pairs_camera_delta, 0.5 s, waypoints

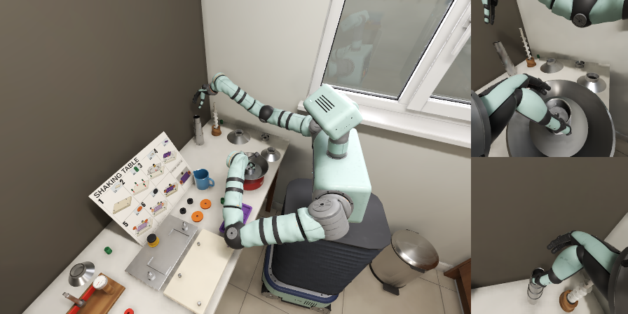R -212 -292 1210, -47 79 38, -50 -60 63, 59, tips 13 5 105, 18 76 106, 3 76 105. L 66 25 1091, 53 42 74, 44 61 -66, 76, tips 13 5 105, 18 -83 105, 3 -82 105. Base. Camera 898, 0 -73 -69

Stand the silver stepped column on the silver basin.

R: position x=-14 y=+40 z=+44 rotation rx=-0.1 ry=-0.3 rz=-0.2 grip=+5 thumb thumb_x=+0 thumb_y=-4 thumb_z=-1 index index_x=+0 index_y=+1 index_z=+0 middle middle_x=+0 middle_y=+1 middle_z=+0 | L: position x=-47 y=-27 z=-83 rotation rx=+0.2 ry=-11.5 rz=-10.8 grip=-1 thumb thumb_x=+0 thumb_y=-1 thumb_z=+0 index index_x=+0 index_y=+0 index_z=+0 middle middle_x=+0 middle_y=-1 middle_z=+0 | base forward=+0 left=+0 turn_left=+0.0
